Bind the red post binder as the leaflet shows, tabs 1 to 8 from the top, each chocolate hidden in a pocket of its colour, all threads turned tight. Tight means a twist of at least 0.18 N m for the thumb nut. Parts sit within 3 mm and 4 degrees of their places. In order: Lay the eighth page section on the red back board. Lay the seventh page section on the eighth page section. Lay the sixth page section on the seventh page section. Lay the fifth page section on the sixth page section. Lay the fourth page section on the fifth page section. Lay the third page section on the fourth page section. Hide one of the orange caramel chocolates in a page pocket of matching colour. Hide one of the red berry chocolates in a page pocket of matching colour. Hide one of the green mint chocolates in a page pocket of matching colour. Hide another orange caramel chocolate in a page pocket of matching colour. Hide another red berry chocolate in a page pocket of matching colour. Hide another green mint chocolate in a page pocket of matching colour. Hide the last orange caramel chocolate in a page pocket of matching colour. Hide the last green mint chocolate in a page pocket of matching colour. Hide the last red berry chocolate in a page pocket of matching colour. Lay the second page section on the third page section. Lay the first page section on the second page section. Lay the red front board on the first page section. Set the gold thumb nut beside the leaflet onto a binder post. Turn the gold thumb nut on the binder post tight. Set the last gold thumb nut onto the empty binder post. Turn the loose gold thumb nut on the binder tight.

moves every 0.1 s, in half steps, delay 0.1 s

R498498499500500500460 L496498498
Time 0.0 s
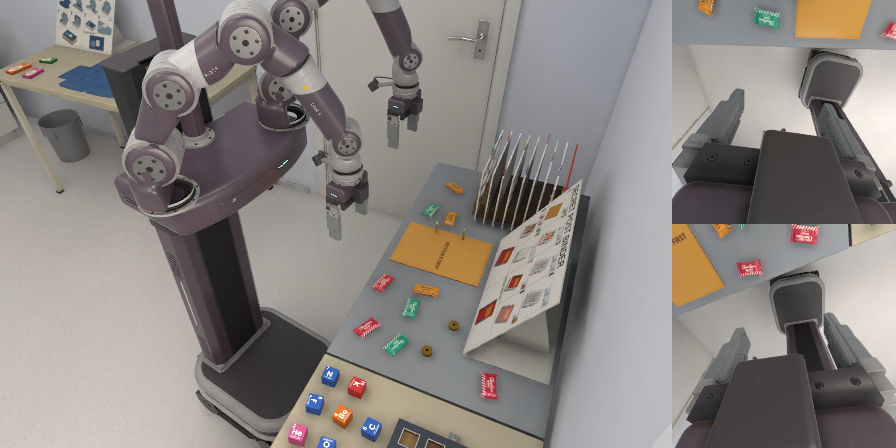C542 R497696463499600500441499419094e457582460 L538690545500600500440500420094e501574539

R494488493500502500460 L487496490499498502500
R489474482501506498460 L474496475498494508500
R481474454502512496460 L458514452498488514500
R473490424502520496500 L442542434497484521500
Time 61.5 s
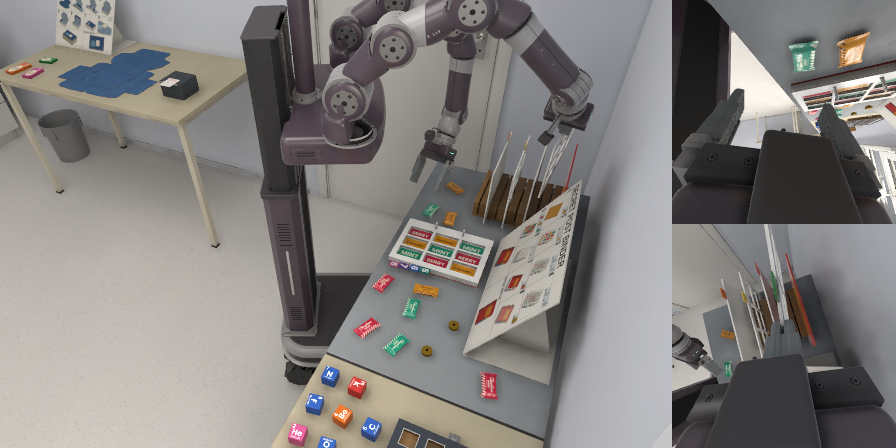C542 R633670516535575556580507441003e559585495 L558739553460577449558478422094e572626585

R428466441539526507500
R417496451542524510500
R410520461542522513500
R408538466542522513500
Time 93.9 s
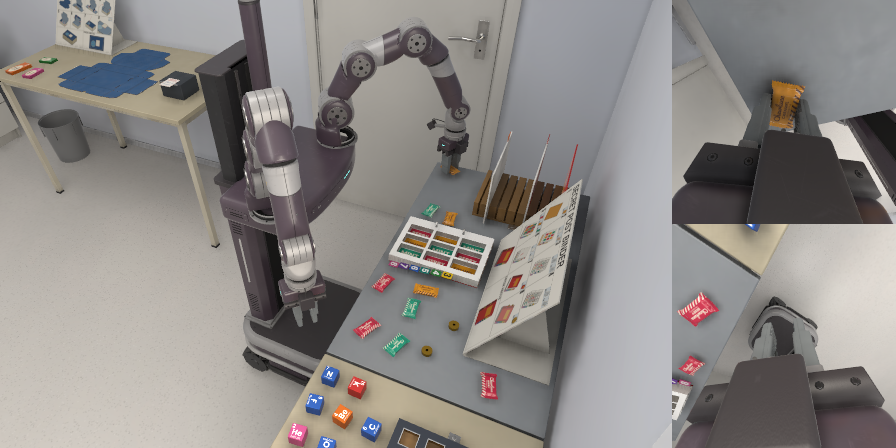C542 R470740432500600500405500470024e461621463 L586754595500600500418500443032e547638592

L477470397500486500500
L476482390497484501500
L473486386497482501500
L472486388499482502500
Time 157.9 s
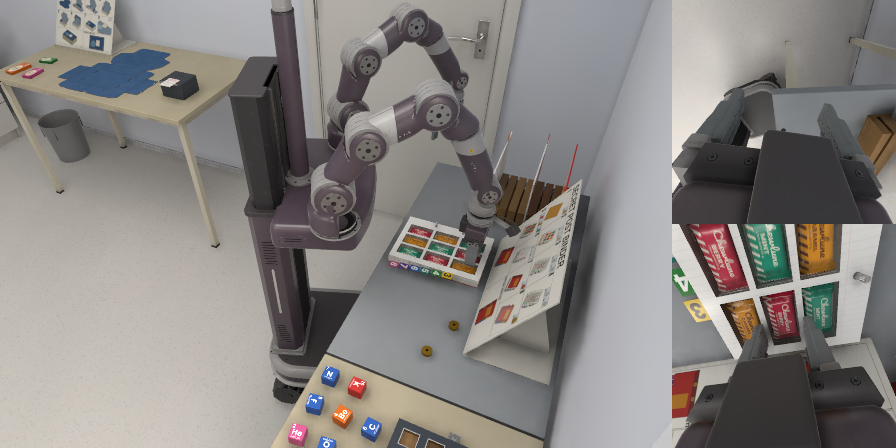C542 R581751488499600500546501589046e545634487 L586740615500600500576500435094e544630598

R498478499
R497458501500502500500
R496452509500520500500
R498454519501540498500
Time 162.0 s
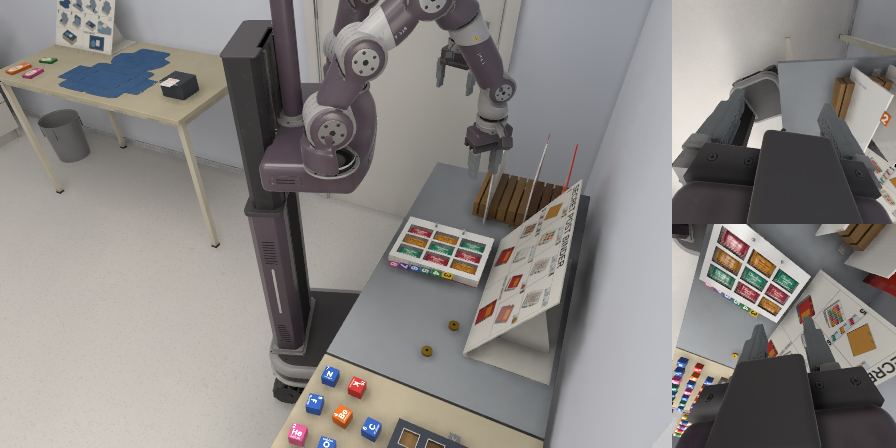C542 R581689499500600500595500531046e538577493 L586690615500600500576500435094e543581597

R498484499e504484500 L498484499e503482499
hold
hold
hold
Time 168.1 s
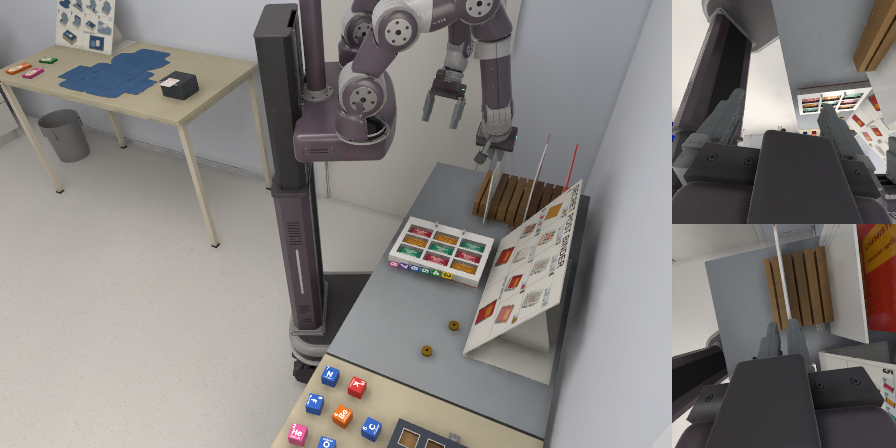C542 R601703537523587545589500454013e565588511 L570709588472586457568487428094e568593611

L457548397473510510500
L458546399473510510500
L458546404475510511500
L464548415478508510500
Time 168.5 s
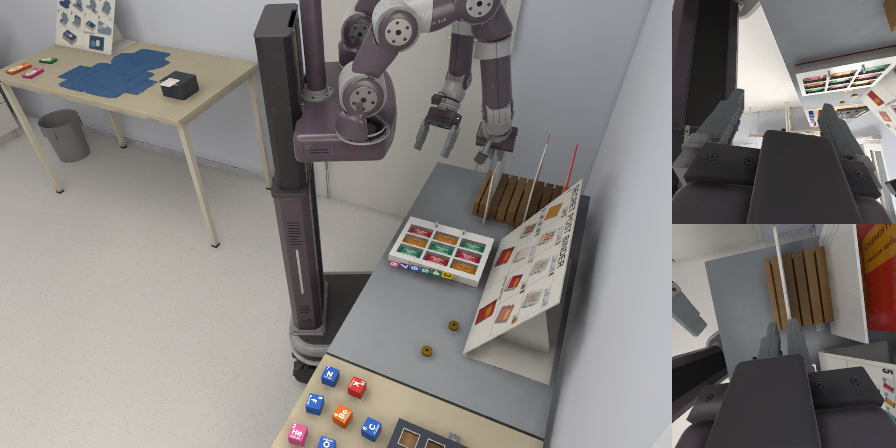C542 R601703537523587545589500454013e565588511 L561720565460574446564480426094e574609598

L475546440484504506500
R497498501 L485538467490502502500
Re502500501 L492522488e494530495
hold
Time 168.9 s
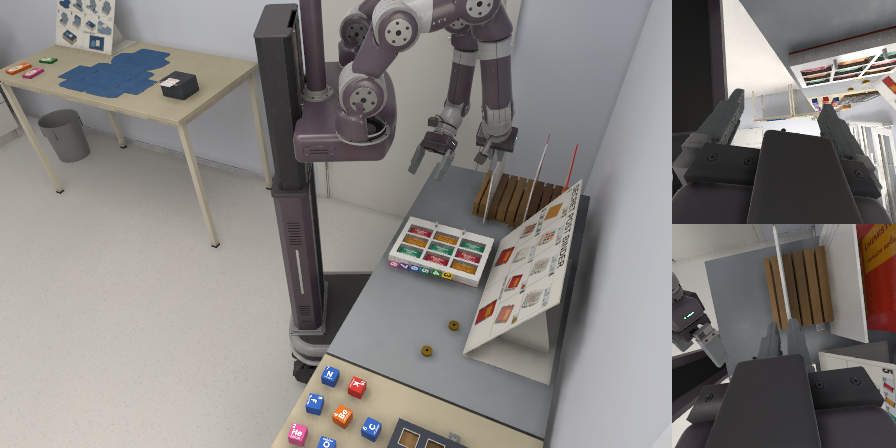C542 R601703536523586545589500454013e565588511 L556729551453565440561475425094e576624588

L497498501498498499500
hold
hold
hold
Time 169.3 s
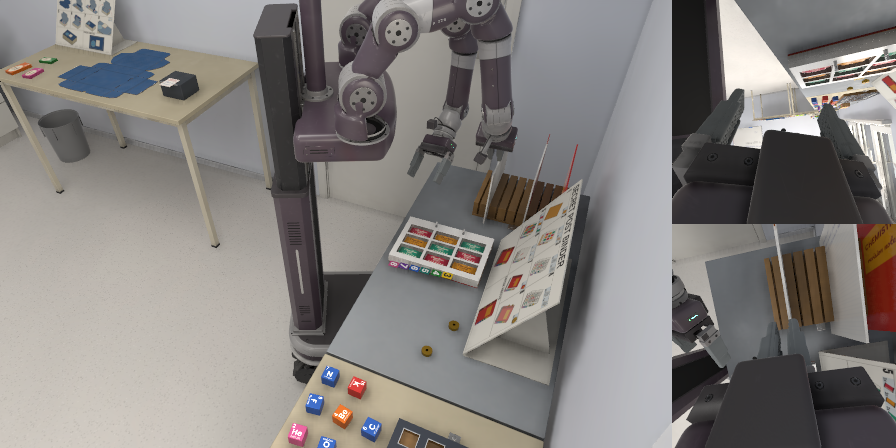C542 R601703537523586545589500454013e565587511 L556730551454564439562474426094e575625589

hold
L497500501
R497498503
L499500502
hold
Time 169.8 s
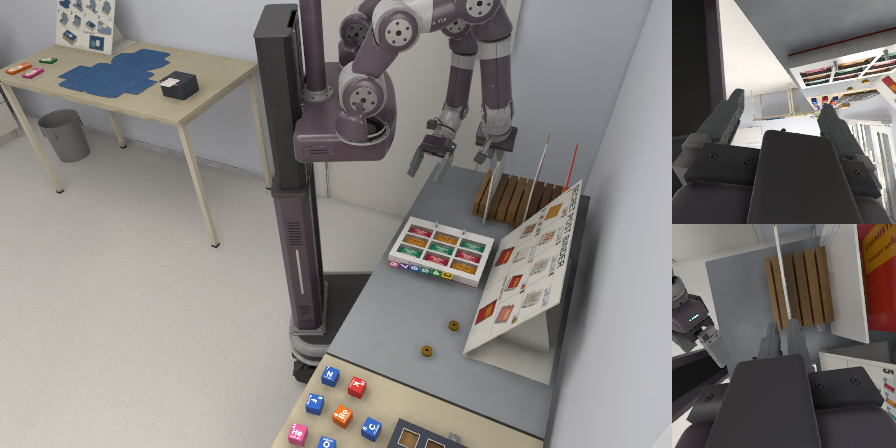C542 R601703537523586545589500454013e565587511 L556730551454564439562474426094e575625589

hold
hold
R509508509
R520520518
R522530528
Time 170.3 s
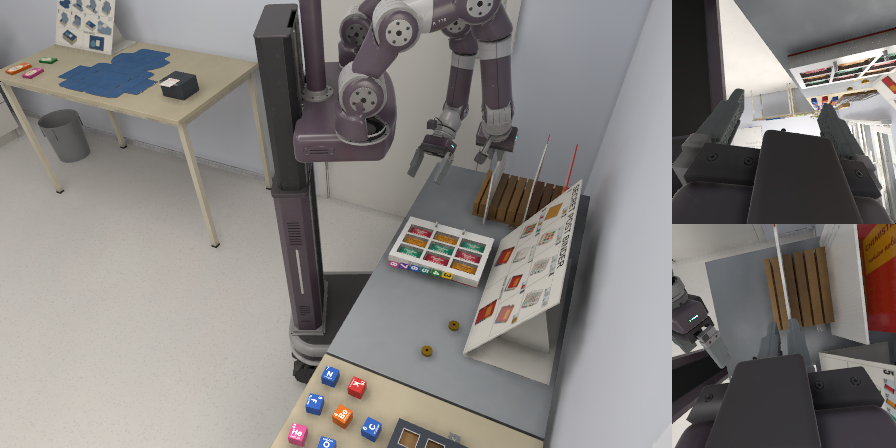C542 R601704537523586545589500454013e566588511 L556731551454564439562474426094e575625589

R519532531
R514532531
R511532529
R509526524
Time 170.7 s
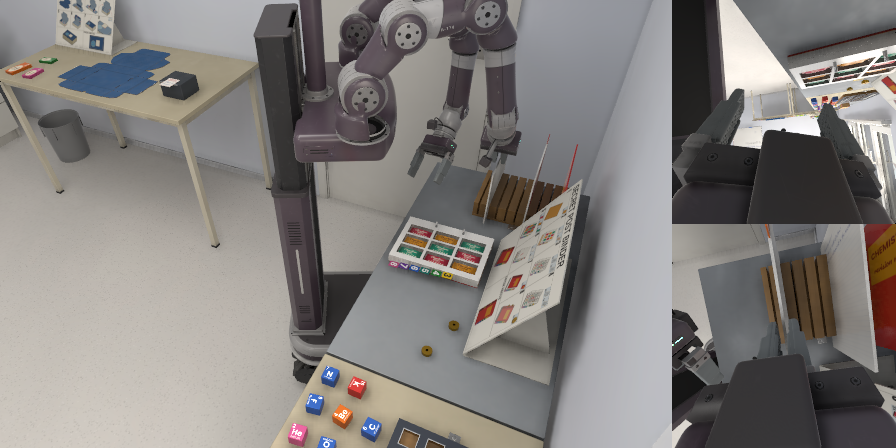C542 R606711544523587545589500454013e570596516 L556731551454564439562474426094e575625589

R507518519
R502508510
hold
hold
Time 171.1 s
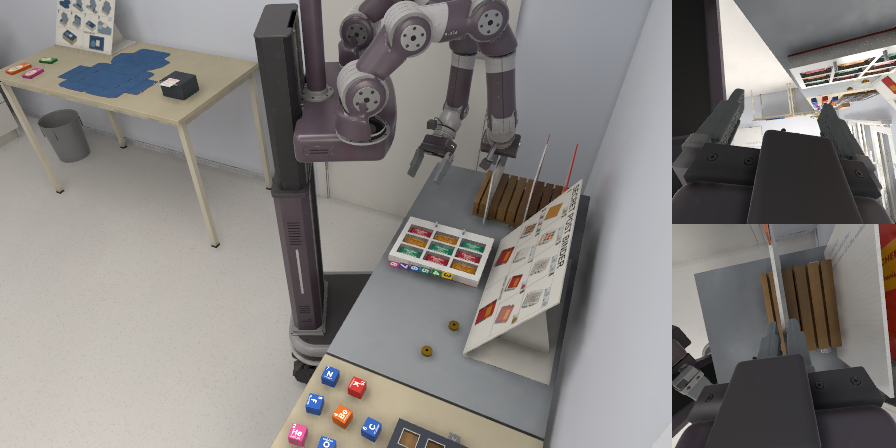C542 R608716548523587545589500454013e572600519 L556731551454564439562474426094e575625589

hold
hold
R498500499500498500487
hold
hold
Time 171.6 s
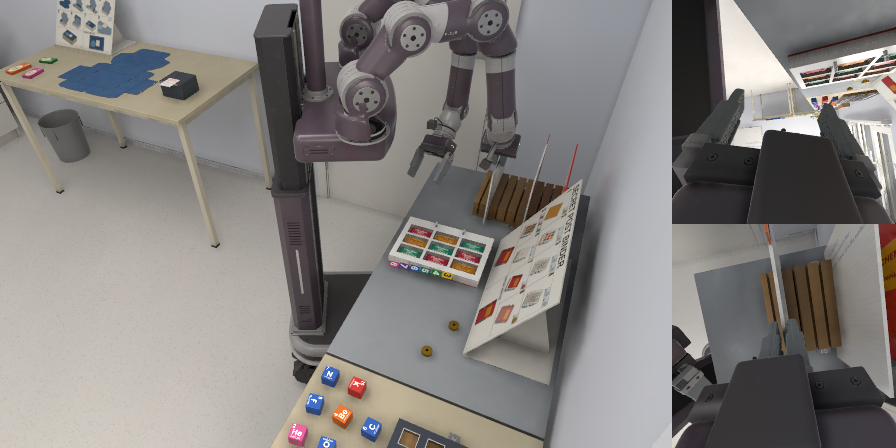C542 R608716548523587545589500455003e573600519 L556731551454564439562474426094e575625589

R497498501
hold
hold
R498474499
R496446498
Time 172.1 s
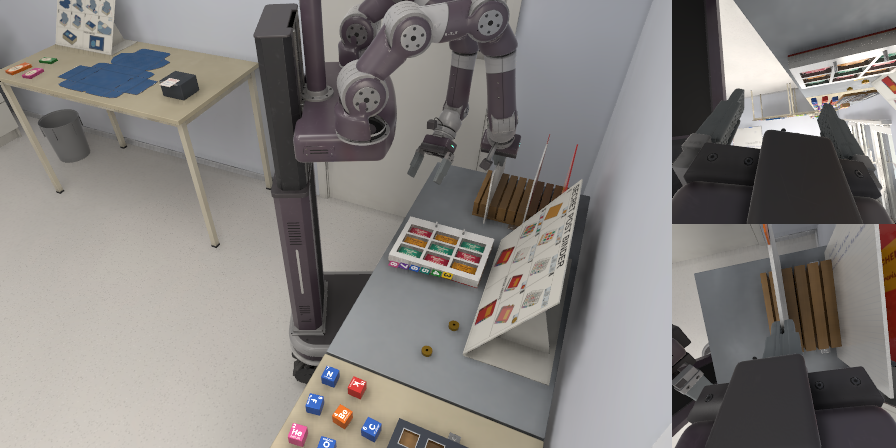C542 R608715548523587545589500455003e573600519 L556731551454564439562474426094e575625589

R492422494504504500500
R483414488512508503500
R468448474523516508500
R454488457533524511500
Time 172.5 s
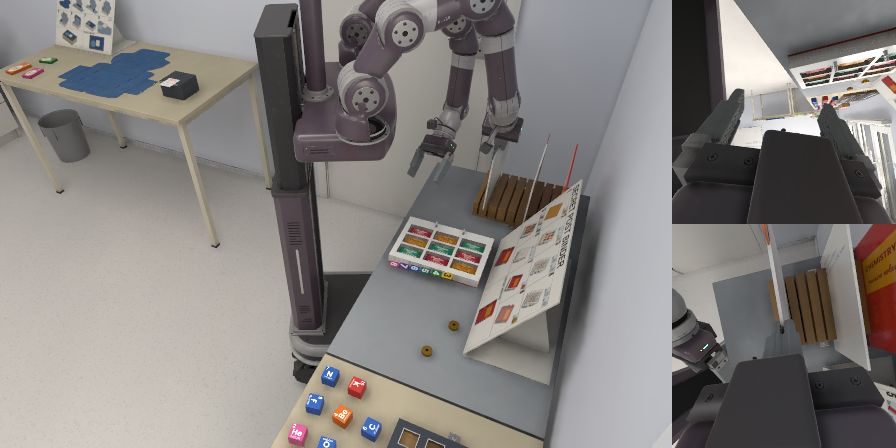C542 R606700545523584549587504451003e567588516 L556730551454564439562474426094e575625589

R451514449534530511500
R449526448536530512500
R447530452536528512500
R447528452534530511500
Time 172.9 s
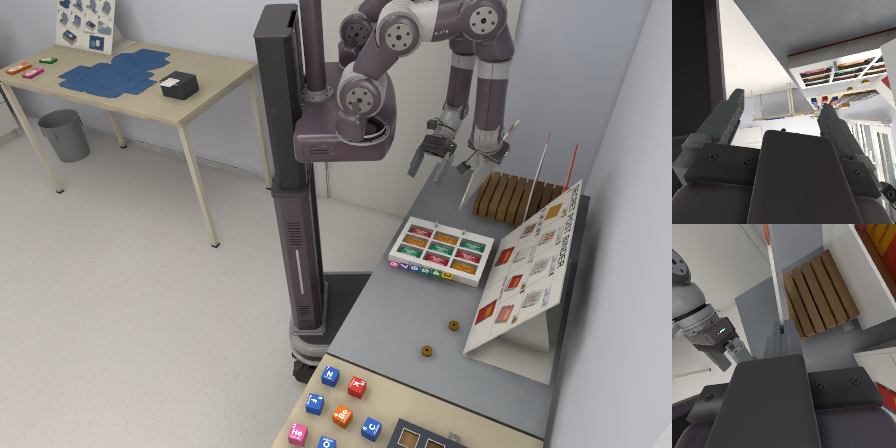C542 R595704535529571565573527437003e567593502 L556731551454564439562474426094e575625589

R446526449534530511500
R446526449536528512500
R449526448536528512500
R451528449534528513500
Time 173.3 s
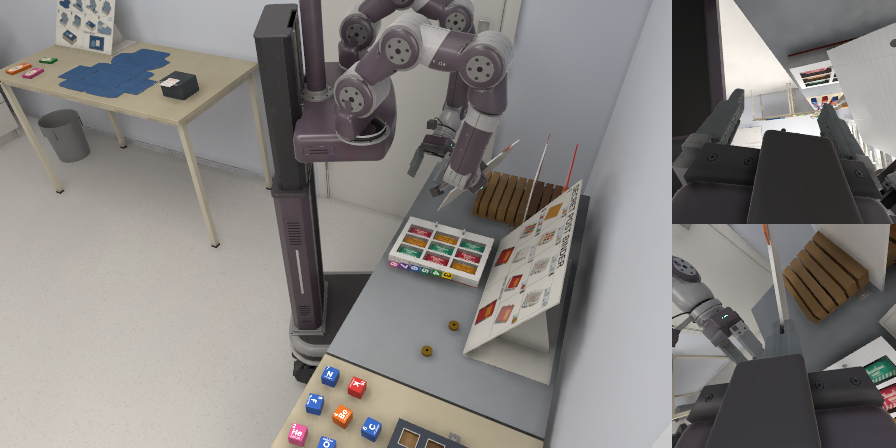C542 R584709524540554574555551434003e566607480 L556731551454564439562474426094e575625589

R450528451534530513500
R450528451534530511500
R450530451536528512500
R451530449536528512500
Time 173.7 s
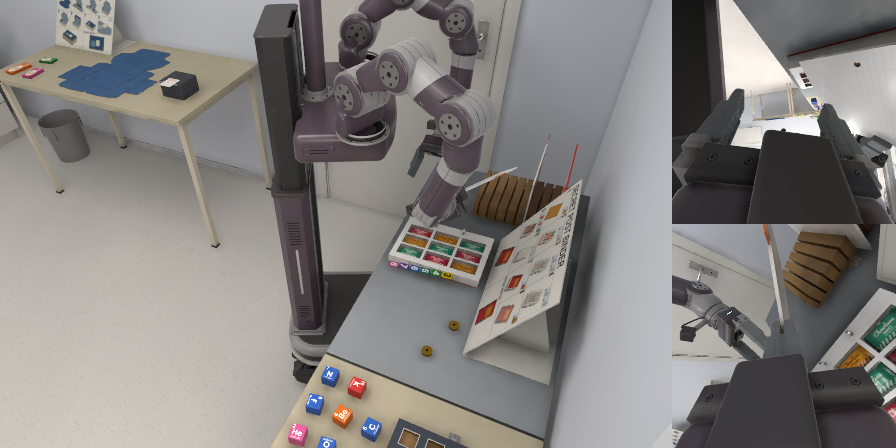C542 R573716512553537576535573441003e554625457 L556731551454564439562474426094e575625589

R451530449534528513500
R451528449534528513500
R451526449536528512500
R451526449536526512500
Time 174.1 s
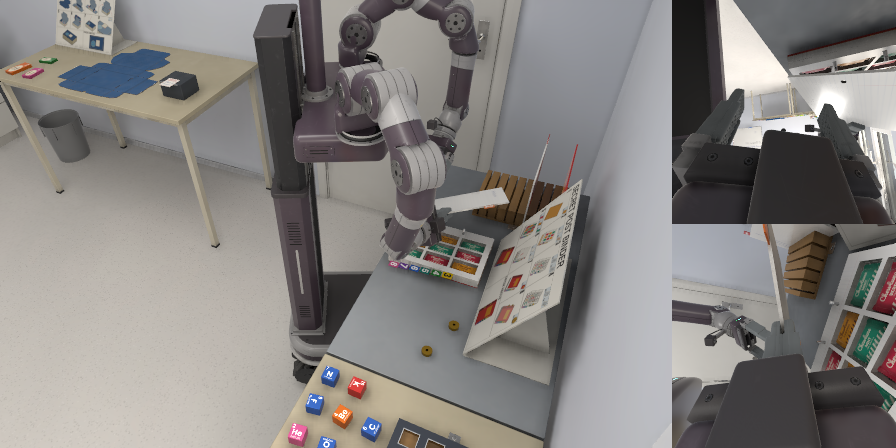C542 R562722501567521571516589458003e531642442 L556731551454564439562474426094e575625589

R452528451536526512500
R452530451534526511500
R458538457530524512500e415554518
R468546465526518510500
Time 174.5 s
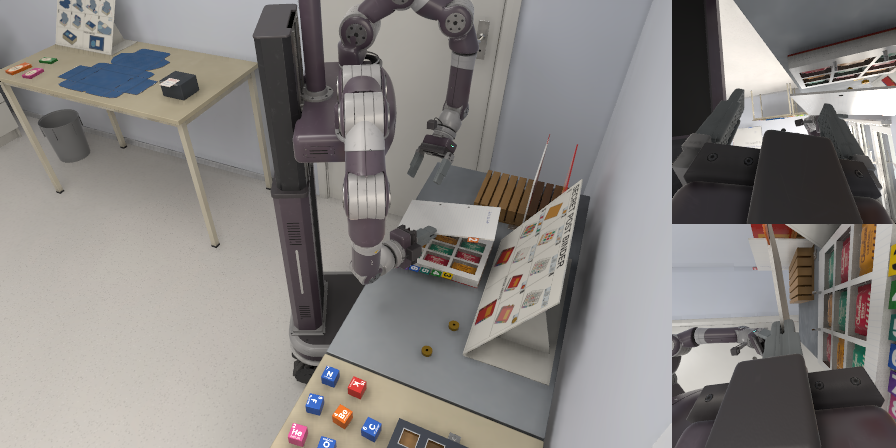C542 R552728490579508560503598483003e507655439 L556730551454564439562474426094e575625589

R480546477517512506500
R492542490
R497526497501502503500
hold
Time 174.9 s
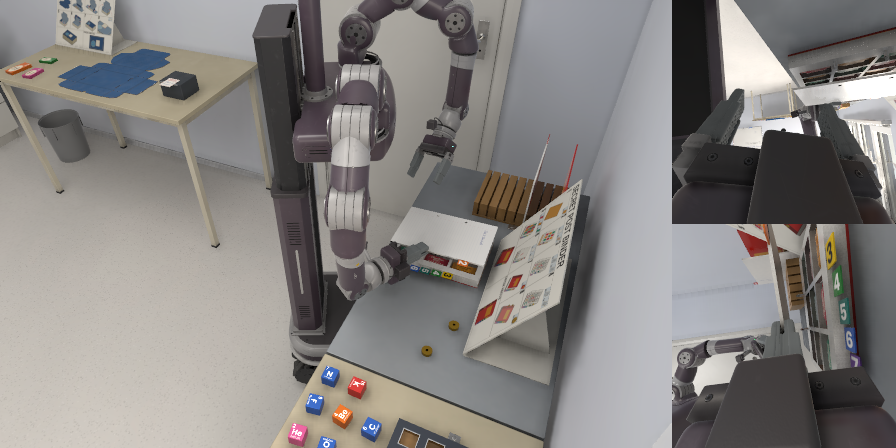C542 R548738485584505555498600493003e497667444 L556730551454564439562474426094e575625589

hold
hold
R498504504
R497512505503500499500
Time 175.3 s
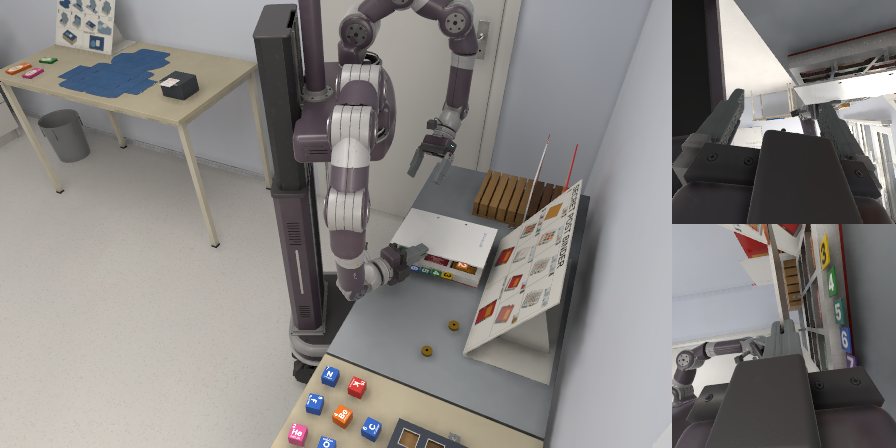C542 R548739485584506554497600493003e497667444 L556731551454564439562474426094e575625589

R499514506504500500500
R500512504
R498508504
hold
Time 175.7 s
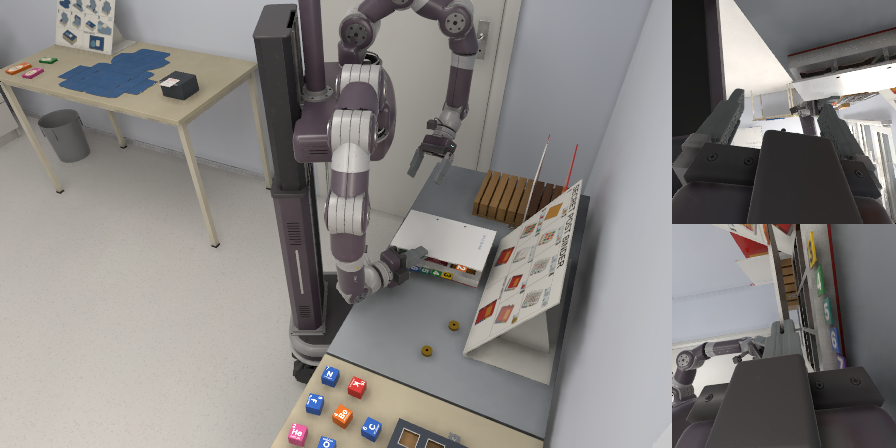C542 R548742486584505555497600495003e497671446 L556731551454564439562474426094e575625589

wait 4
R499498502
R499500502
R499502502
R499506502
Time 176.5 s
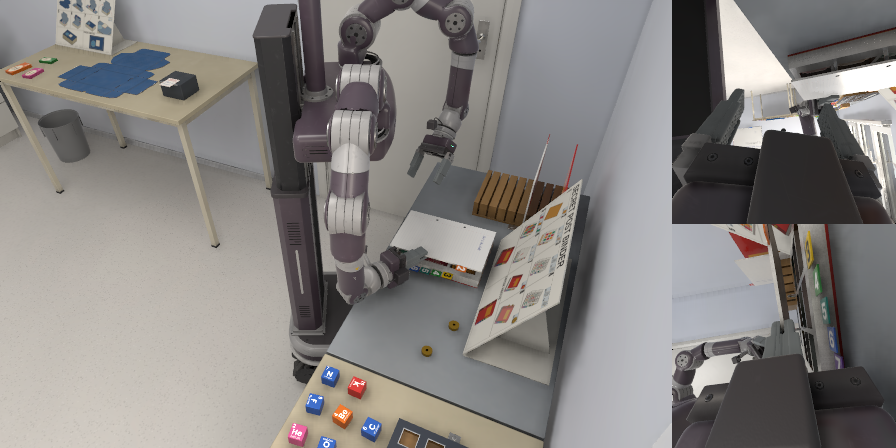C542 R548742486584505555497600495003e497671446 L556731551454564439562474426094e575625589

R499506502
R499504502497500501500
R498500504491500505500
R499500502489500506500
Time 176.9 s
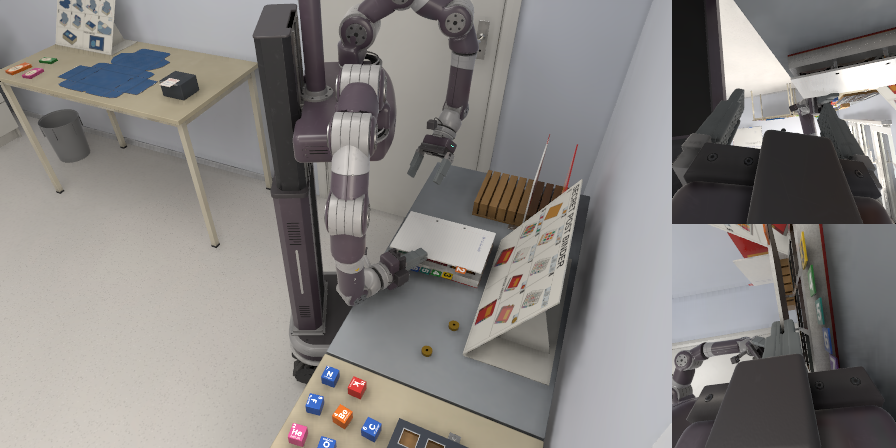C542 R548744486584505555497600495003e497673447 L556730551454564439562474426094e575625589

R499498502489500504500
hold
R499500502
hold
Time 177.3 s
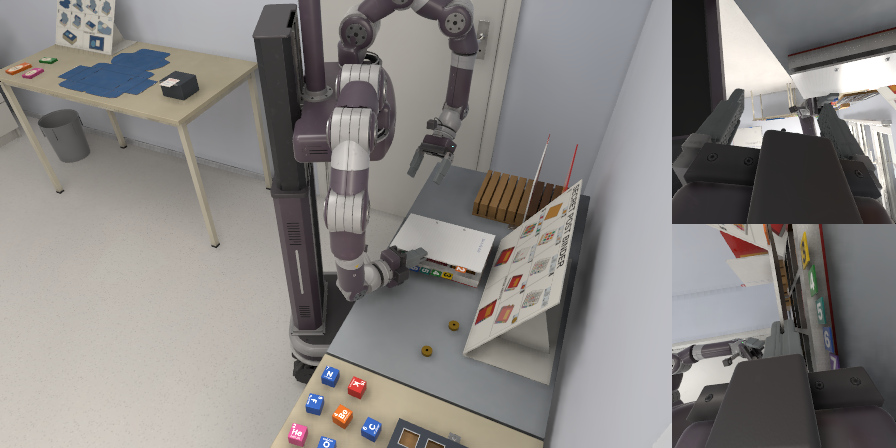C542 R548744487584511554494599489003e497670446 L556731551454564439562474426094e575625589

hold
R497500501
hold
R499500502
R504500502
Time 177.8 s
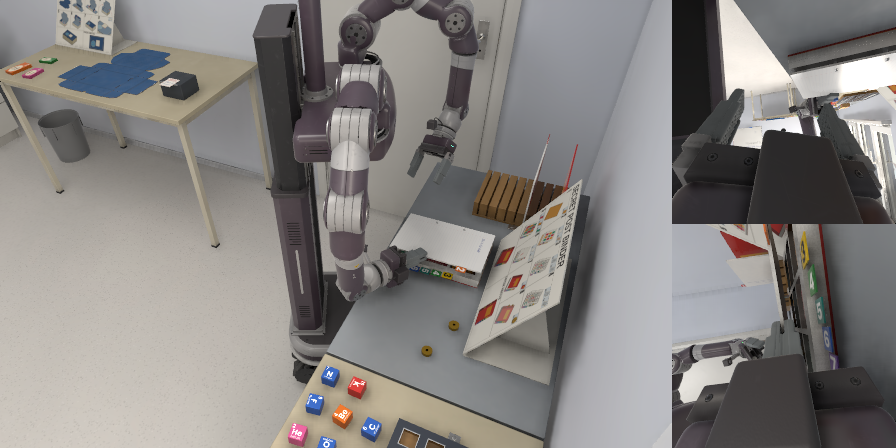C542 R548744487584511554494599489003e497670446 L556731551454564439562474426094e575625589

hold
R499498502
R497498501
hold
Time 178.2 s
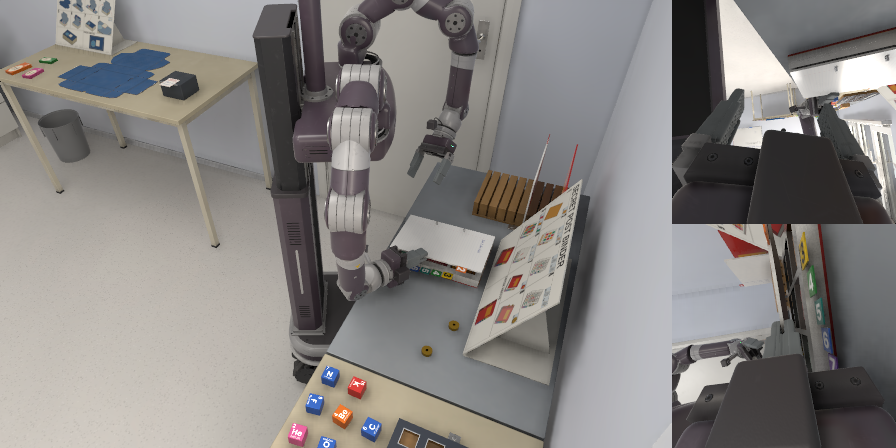C542 R548744487583512554494599488003e497669445 L556731551454564439562474426094e575625589

hold
R497498501500500500513
hold
R499498502
hold
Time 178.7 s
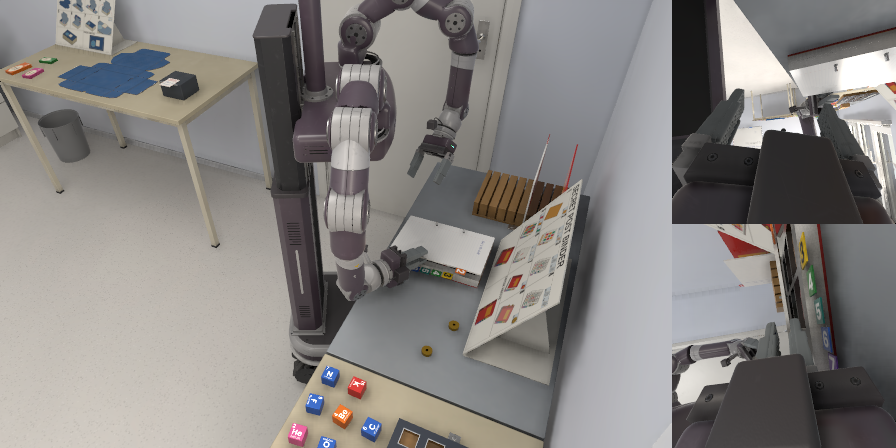C542 R548744487583512554493599488016e497669445 L556731551454564439562474426094e575625589

hold
hold
R487496494
R467494481
R452474471
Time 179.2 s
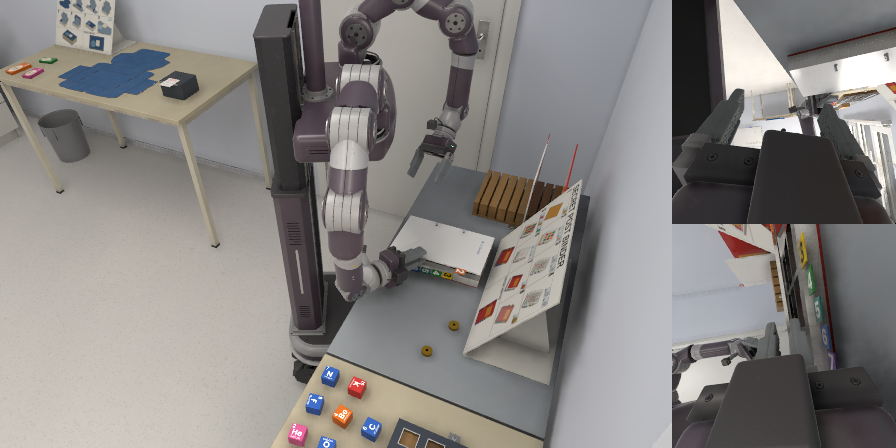C542 R546744485583512554493599488016e496669445 L556731551454564439562474426094e575625589

R447444467
R473426483493494497500
R521420512479482493500
R561430535469472490500
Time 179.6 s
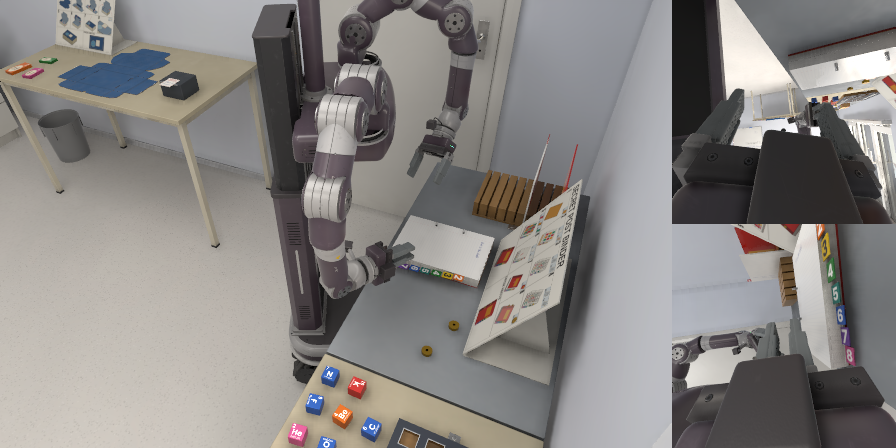C542 R539732481582514556495598483016e488658443 L555730551454564439562474426094e575625589

R577450544464468488500
R578464545463466485500
R577468544463466485500
R578468545461466484500
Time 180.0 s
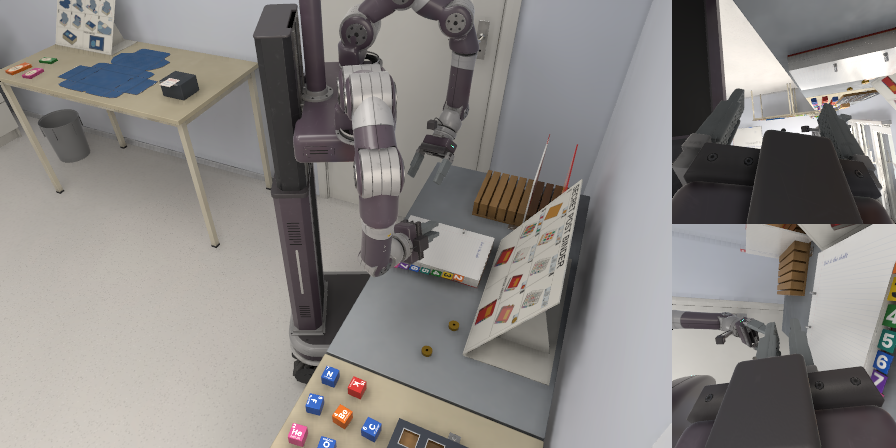C542 R555722489568525569510590458016e512641438 L556731551454564439562474426094e575625589

R578468545461466484500
R577468544462468487500
R579468543461468484500
R577470542461468484500
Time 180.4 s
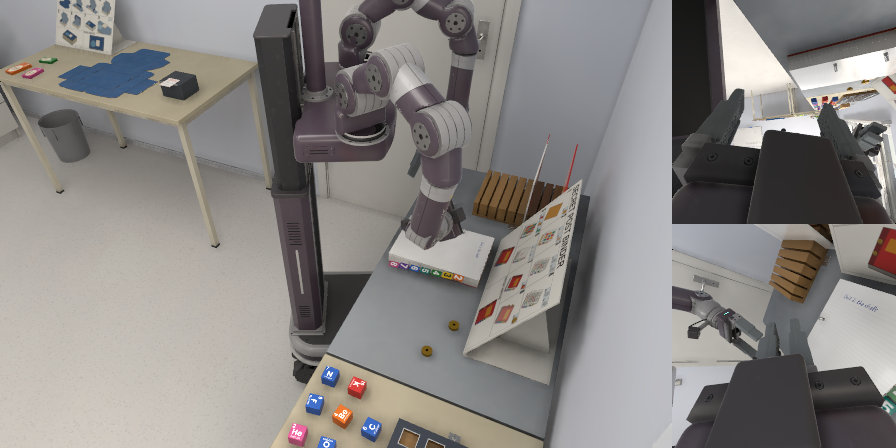C542 R573715498552540575532572439016e541625448 L556731551454564439562474426094e575625589

R577470542462468487500
R577470542462466487500
R580470541461466484500
R579472539461468484500
